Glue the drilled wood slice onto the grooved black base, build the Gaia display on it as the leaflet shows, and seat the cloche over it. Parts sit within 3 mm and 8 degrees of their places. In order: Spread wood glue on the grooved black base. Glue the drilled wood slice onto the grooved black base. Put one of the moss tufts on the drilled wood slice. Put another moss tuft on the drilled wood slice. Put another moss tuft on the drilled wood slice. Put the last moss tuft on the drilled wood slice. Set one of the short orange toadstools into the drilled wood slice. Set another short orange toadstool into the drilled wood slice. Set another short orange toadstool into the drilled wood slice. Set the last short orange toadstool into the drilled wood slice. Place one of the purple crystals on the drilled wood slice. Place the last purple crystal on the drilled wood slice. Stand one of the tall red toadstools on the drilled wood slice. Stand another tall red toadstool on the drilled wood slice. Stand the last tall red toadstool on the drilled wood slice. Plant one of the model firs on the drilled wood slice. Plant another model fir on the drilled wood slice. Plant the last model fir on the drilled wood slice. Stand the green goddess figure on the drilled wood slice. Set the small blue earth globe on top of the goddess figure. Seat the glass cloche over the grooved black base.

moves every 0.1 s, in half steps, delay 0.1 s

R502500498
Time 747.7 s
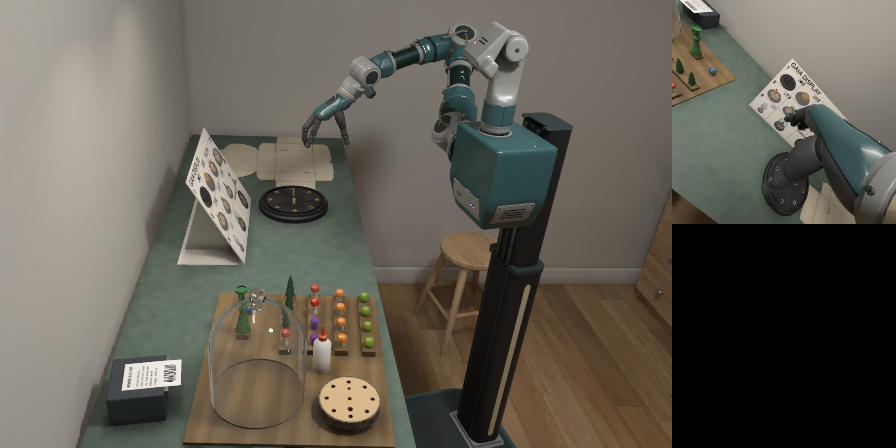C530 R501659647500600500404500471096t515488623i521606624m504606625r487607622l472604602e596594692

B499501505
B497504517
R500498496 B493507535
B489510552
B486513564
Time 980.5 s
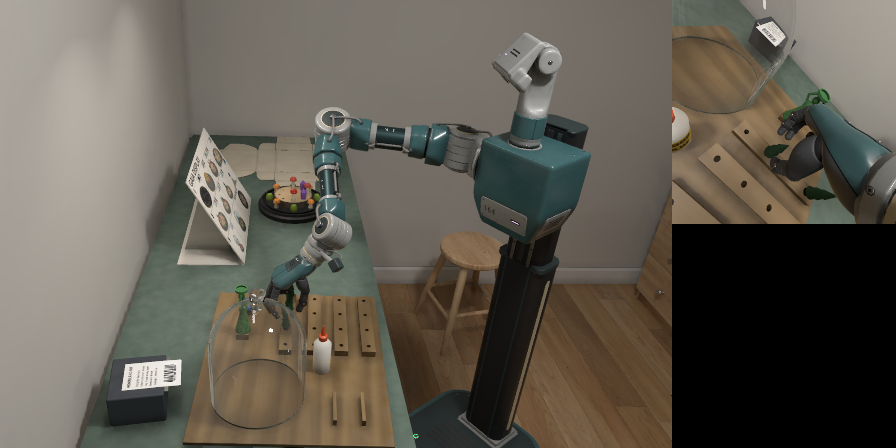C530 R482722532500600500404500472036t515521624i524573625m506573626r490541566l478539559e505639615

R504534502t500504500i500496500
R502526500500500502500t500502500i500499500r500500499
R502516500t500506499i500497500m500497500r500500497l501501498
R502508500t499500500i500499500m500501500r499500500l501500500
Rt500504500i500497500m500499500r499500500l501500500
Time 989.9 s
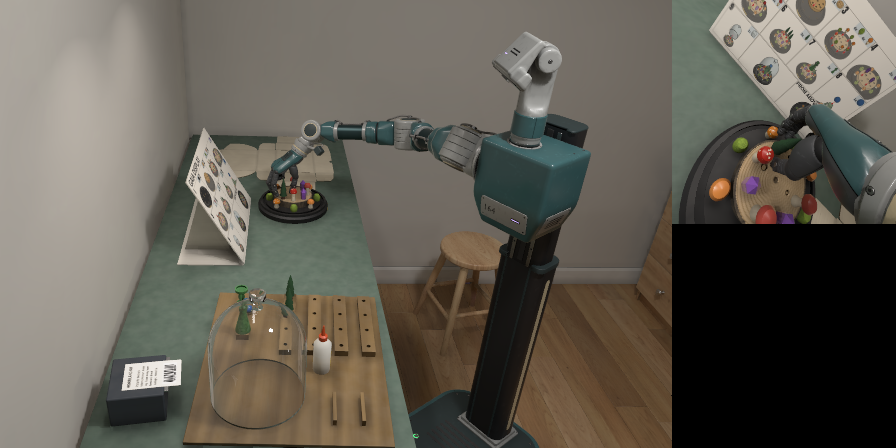C530 R467723694500600499408499462036t515521625i524573626m506573625r490542562l478540556e566662682

R502490496r500500502
R502472492l500500502
R503456478
R507446452r500499501
R509448420
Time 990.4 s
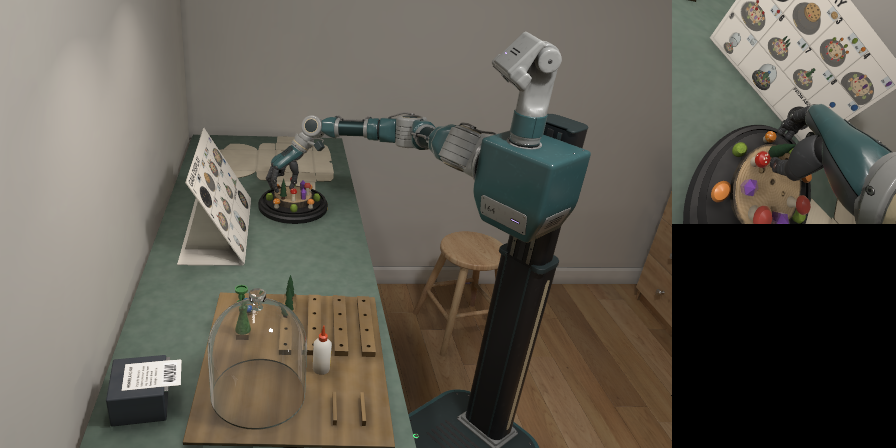C530 R467717692500600499408499462037t515521625i524573626m506573625r490542564l478540559e567661682

R512462389l501499501e528490508
R514478367r500499501
R514486359500502500500
R514490357
R514492357e482486499
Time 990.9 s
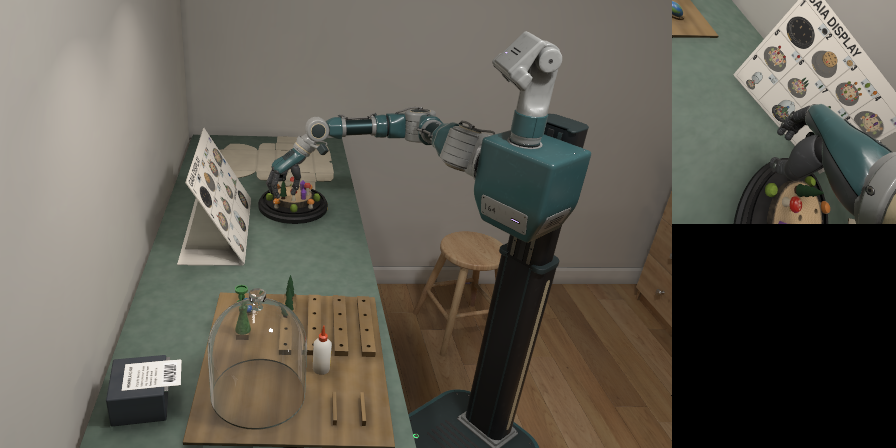C530 R470710662499600500407499462037t515521625i524573626m506573625r490540566l479539560e573656685

R514492357498502498500e472490496
R514490357e458490492
R514490357e445486487
R514492357500502500500e437490482
R514496359
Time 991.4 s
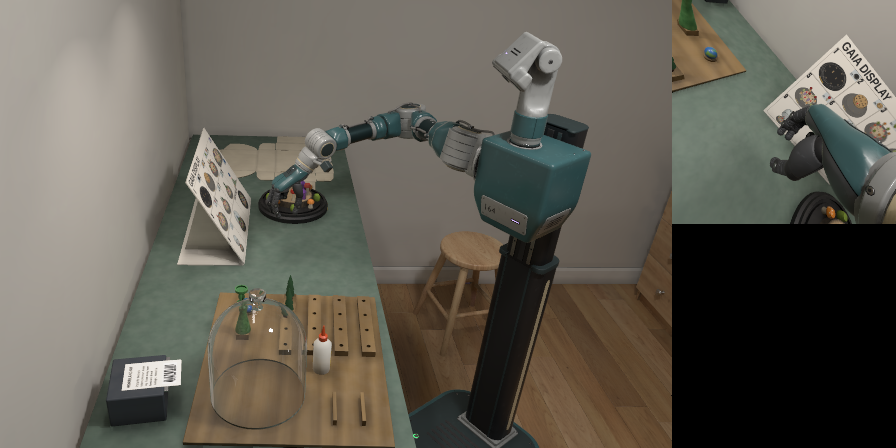C530 R474708627500600499407500463037t515521625i524573626m506573625r490540566l479539560e566652684

R514496359
R516498359
R516498359500502500500
R516502359
R516504359500502500500
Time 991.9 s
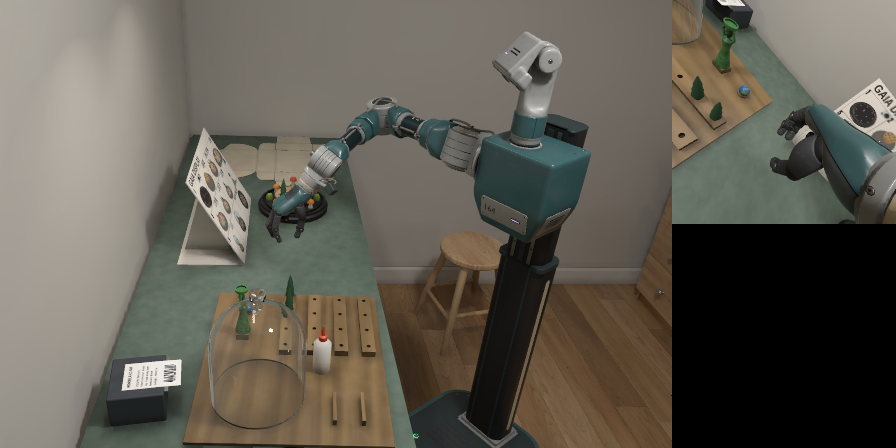C530 R477707591500600500406500465037t515521625i524573626m506573625r490540566l479539560e543646674

R516510361500502500500
R516516363e402466388
R516524369500502500500
R513536385
R513548411
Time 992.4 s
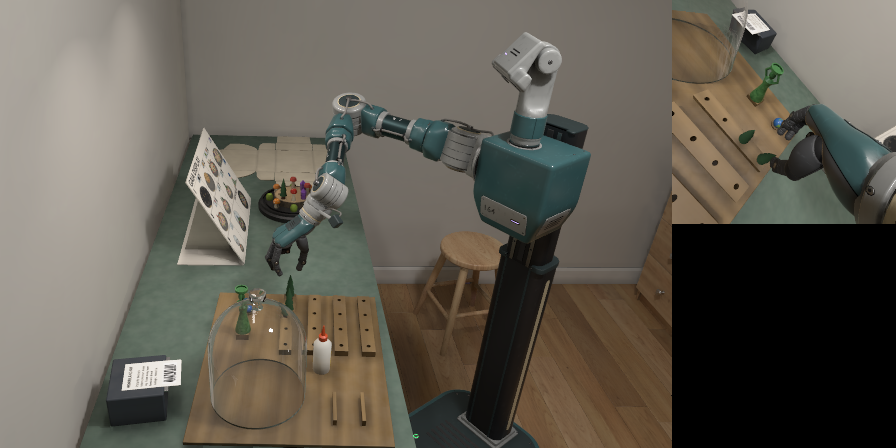C530 R481712557500600500406500466037t515521625i524573626m506573625r490540566l479539560e517637647

R507552448
R505544478
R504526494
hold
hold
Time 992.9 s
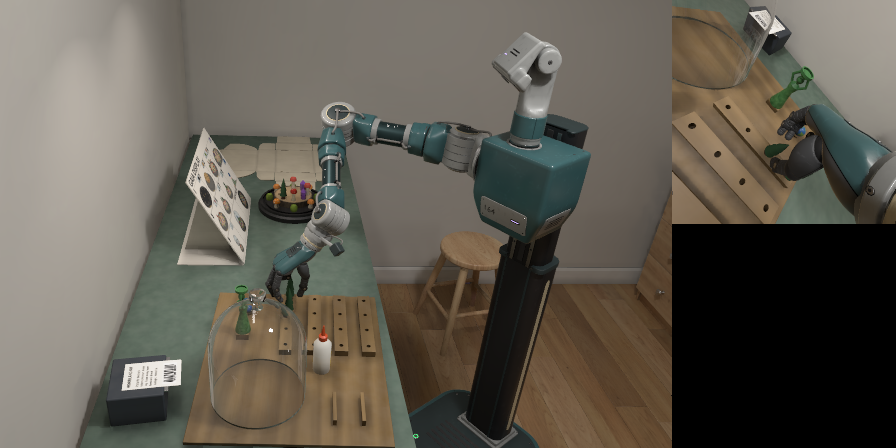C530 R482722547500600500406500466037t515521625i524573626m506573625r490540566l479539560e510640632

R502498500
hold
hold
R502498502
hold
R502498502
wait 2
